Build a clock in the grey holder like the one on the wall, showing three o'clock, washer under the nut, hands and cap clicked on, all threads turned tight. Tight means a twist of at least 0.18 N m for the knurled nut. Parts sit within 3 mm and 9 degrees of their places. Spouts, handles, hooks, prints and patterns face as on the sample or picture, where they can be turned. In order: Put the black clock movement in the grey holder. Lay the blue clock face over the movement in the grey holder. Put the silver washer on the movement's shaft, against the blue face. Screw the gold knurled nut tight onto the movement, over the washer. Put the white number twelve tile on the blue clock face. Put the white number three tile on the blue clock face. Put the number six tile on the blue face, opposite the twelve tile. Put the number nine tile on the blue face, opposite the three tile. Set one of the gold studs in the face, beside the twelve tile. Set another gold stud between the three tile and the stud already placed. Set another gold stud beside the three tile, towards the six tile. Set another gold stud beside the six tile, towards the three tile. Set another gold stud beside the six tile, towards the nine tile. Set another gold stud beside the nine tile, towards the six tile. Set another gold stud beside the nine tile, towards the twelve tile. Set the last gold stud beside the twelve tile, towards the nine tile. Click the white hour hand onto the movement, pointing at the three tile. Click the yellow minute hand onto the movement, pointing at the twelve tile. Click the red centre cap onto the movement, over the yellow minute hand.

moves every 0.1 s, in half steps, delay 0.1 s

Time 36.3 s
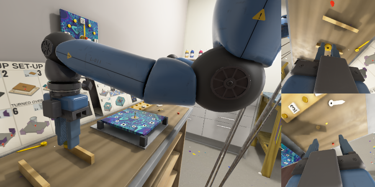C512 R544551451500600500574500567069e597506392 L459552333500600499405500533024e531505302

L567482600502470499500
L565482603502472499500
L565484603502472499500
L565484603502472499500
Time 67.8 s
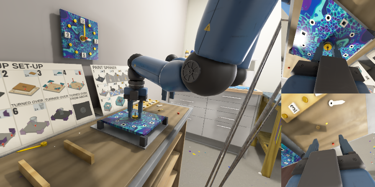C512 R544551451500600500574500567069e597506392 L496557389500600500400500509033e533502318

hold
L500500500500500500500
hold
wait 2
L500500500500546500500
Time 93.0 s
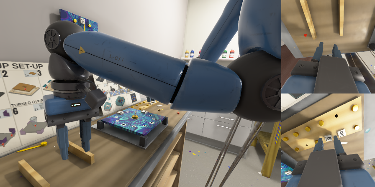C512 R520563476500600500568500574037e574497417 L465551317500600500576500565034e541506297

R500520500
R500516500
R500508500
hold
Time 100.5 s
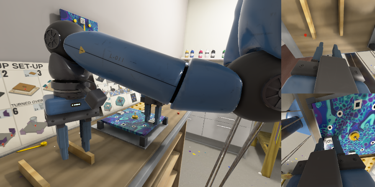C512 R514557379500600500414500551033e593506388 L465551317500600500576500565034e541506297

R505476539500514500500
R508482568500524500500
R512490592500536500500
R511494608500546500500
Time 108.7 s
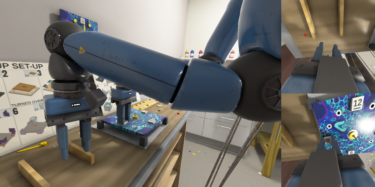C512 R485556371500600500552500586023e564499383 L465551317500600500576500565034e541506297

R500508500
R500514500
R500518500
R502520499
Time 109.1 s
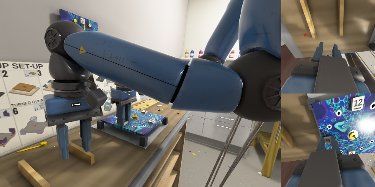C512 R485557371499600500552500586023e564499383 L465551317500600500576500565034e541506297

hold
hold
hold
R500524500
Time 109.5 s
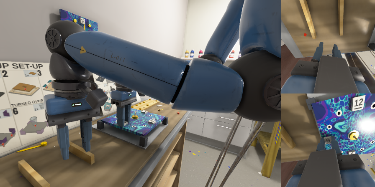C512 R485557371499600500552500586023e564499383 L465551317500600500576500565034e541506297

R502530499
hold
hold
R502528499
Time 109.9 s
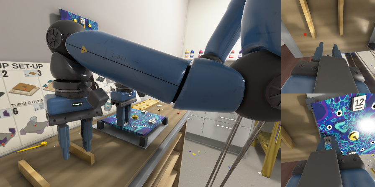C512 R485558371500600500552500586023e564498383 L465550317500600500576500565034e541506297

hold
R502526499
R500514500
R500502500499500498510
R500500500
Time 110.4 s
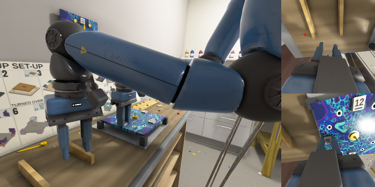C512 R485558371500600500552500586023e564499383 L465551317500600500576500565034e541506297

hold
hold
hold
hold
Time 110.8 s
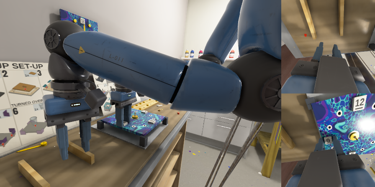C512 R485558371500600500552500586033e564499383 L465551317500600500576500565034e541506297

R500498500
R501484502
R503470507
R507462527500506500500
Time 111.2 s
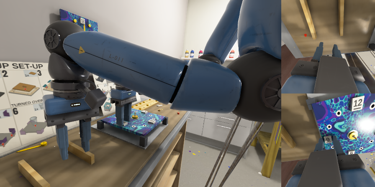C512 R485554372500600500552500586033e564499383 L465551317500600500576500565034e541506297

R512460551500514500500
R517470579500520500500
R523484599500524500500
R524494607500528500500
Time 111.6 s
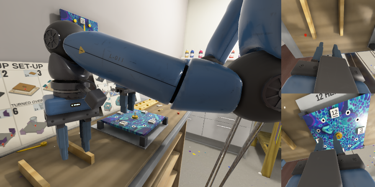C512 R489548388500600499563500578033e568500388 L465551317500600500576500565034e541506297

R523502609502528499495
R522508608502526499500
R524514607502526499500
R524518607502526499500
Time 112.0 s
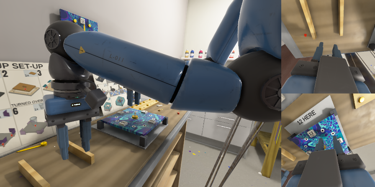C512 R494549412500600500578500563030e571501395 L465551317500600500576500565034e541506297

R523522605500526500500
R522526603500528500500
R521528599503526501500
R517528584503522501500
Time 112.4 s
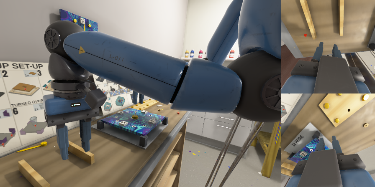C512 R499555435500600499589500545028e572501401 L465551317500600500576500565034e541506297

R513530564502518499500
R508528536502510499500
R504524516
hold
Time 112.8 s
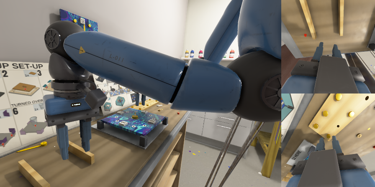C512 R501561444500600500593500538028e571500405 L465551317500600500576500565034e541506297

R500502500
hold
R500500500
hold
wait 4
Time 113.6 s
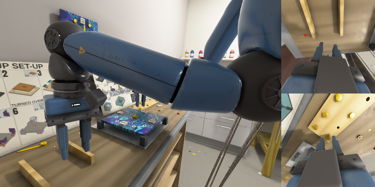C512 R501562444500600500593500538028e571500405 L465551317500600500576500565034e541506297

R500498500
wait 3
R500510500
R500518500
R500520500
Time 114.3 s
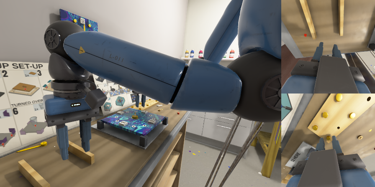C512 R501564444500600500593500538028e571500405 L465551317500600500576500565034e541506297

R500518500
hold
hold
R502500499500502500472
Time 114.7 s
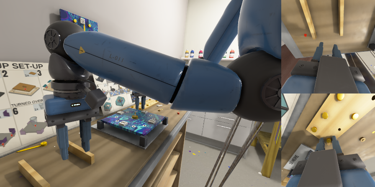C512 R501566445500600500593500538028e570500405 L465551317500600500576500565034e541506297

R502500499
hold
hold
hold
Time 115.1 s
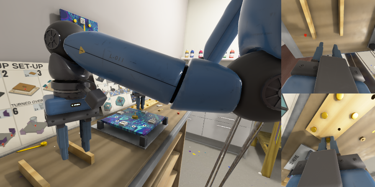C512 R501566444500600500593500537013e570500405 L465551317500600500576500565034e541506297

hold
hold
hold
R500492500
R500484500
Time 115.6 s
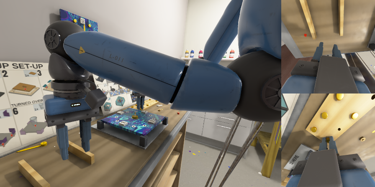C512 R501565445500600500593500537012e570500405 L465551317500600500576500565034e541506297

R500476500
R499470498500498500500
R493462483500494500500
R486458465500490500500
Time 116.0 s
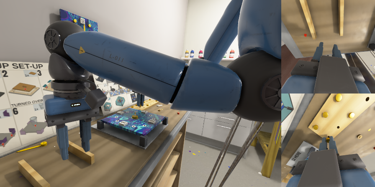C512 R501559443500600500592500539012e571500404 L465551317500600500576500565034e541506297

R474460437500480500500
R464464411497470499500
R457472394497466499500
R454482391500466500500
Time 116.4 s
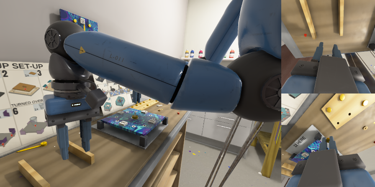C512 R493551425500600500583500557012e568500399 L465551317500600500576500565034e541506297

R459494404500468500500
R468506422498472501500
R480516452498482501500
R491522478498490501500
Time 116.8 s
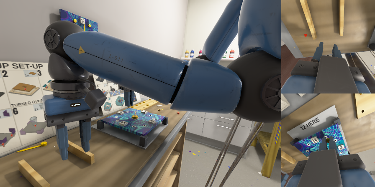C512 R486552408501600500569499572012e564499394 L465551317500600500576500565034e541506297

R497518493
R499508498
hold
R500500500
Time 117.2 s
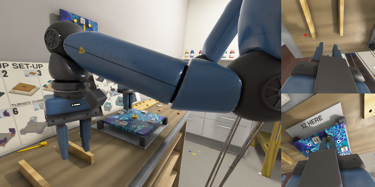C512 R486555407500600499568500573012e564499394 L465551317500600500576500565034e541506297

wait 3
R501502502
R501508502
R500512500
R502514499
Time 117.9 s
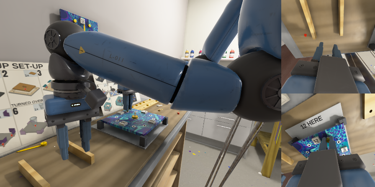C512 R486556407500600499568500573012e564499394 L465551317500600500576500565034e541506297

R500516500
R500518500
R500520500
R500522500
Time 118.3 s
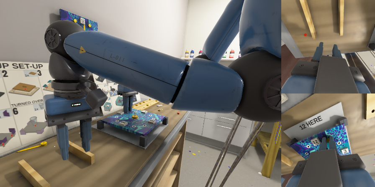C512 R486558407500600500568500573012e564498394 L465551317500600500576500565034e541506297

R500526500500500500500
hold
hold
hold
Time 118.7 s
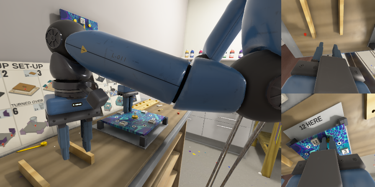C512 R486558407500600500568500573012e564498394 L466550317500600500576500565034e541506297

R500514500
R500502500499500498510
R500500500
hold
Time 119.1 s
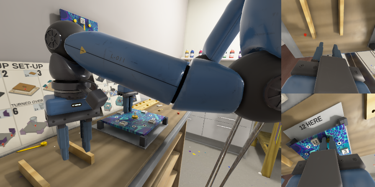C512 R486558407501600500568500573012e564499394 L465551317500600500576500565034e541506297

hold
hold
hold
R500498500
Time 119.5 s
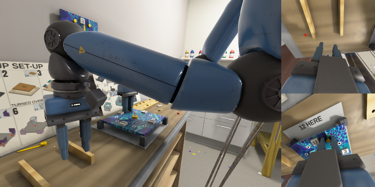C512 R486558407500600500568500573022e564499394 L465551317500600500576500565034e541506297

R500488500
R498480496500500500486
R491484489
R482490482
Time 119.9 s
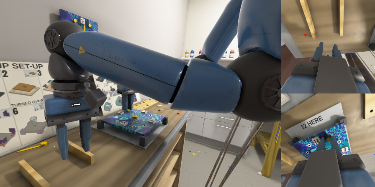C512 R485555406500600500568500573018e563498394 L465551317500600500576500565034e541506297

R475496476
R471502471
R475506476
R483510485
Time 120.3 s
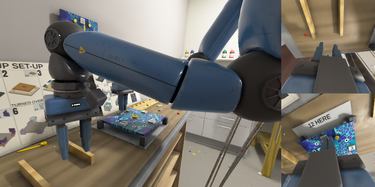C512 R479555401501600500568499573005e558496393 L465551317500600500576500565034e541506297

R493514492
R499518498
R502520499
R502524499
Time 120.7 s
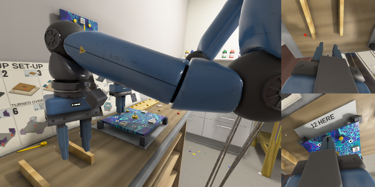C512 R478556400500600500568500573005e557495392 L465550317500600500576500565034e541506297

R502526499
hold
hold
hold
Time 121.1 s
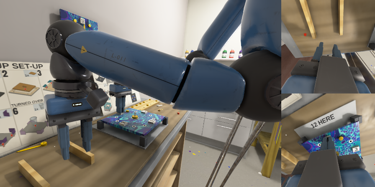C512 R478556400500600500568500573005e557495392 L465551317500600500576500565034e541506297

R502510499
R502496499500500500523
R502494499
hold
hold
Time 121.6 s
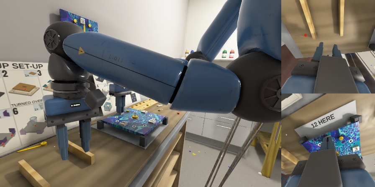C512 R477556400500600500568500573005e557496392 L464551317500600500576500565034e541506297

hold
hold
R499498503
R499490509
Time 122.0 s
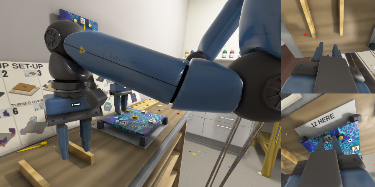C512 R478556400500600500568500573028e558496392 L465551317500600500576500565034e541506297

R503480518500504500500
R509480539500512500500
R515484563500518500500
R519494585500520500500
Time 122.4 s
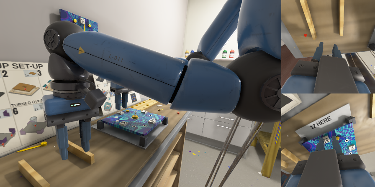C512 R479552406500600500573500569028e559496395 L465551317500600500576500565034e541506297

R522500601500522500500
R522506608500524500500
R521512606500526500500
R522518603500526500500
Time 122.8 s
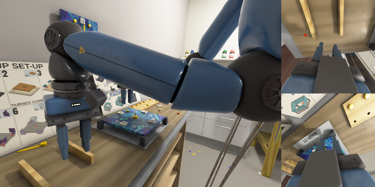C512 R484552428500600500583500555028e560495403 L465551317500600500576500565034e541506297

R522520597502524499500
R518522581502520499500
R513526564500516500500
R507528538
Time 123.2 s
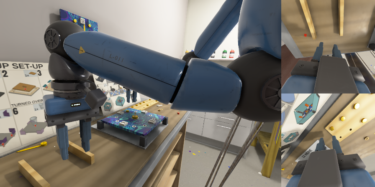C512 R489557448500600499592500540028e558493411 L465551317500600500576500565034e541506297

R504524516502504499500
R502514504
hold
hold
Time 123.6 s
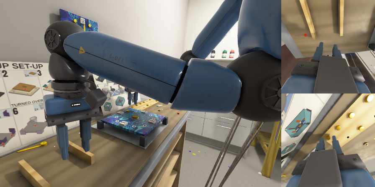C512 R489562452501600500593500537028e558492412 L465551317500600500576500565034e541506297

hold
hold
R500508500
R499518498
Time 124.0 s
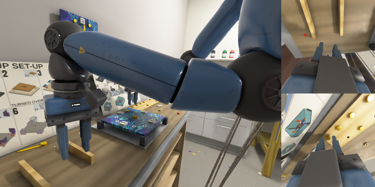C512 R489562452501600500593500537028e558492412 L465551317500600500576500565034e541506297

R499520498
R500516500
R502510499
hold
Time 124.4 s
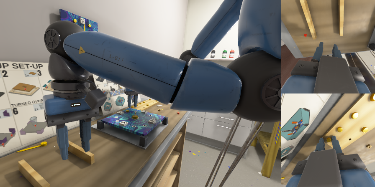C512 R489566452501600500593500537028e557492413 L465551317500600500576500565034e541506297

hold
R500498500501500502472
hold
hold
